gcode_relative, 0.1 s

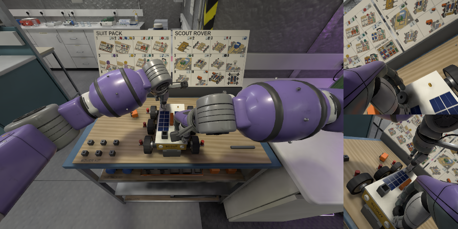R 427 -36 958, -1 0 -100, 95 32 -1, 18, tips 15 30 124, 23 64 125, 6 63 125, -10 42 56. L 597 38 957, 0 -1 -100, -99 -12 0, 30, tips 15 -24 124, 24 -69 125, 7 -69 125, -10 -40 66. Base. Head 0 45. Camera 165 0 1323, 71 0 -70, 0 -100 0

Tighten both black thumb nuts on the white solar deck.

T1 G91 G1 X0.0 Y0.0 Z0.0 A-0.2 B0.1 C-10.3 S3.2
T2 G91 G1 X-0.8 Y0.0 Z0.1 A-0.1 B0.3 C8.6 S30.0
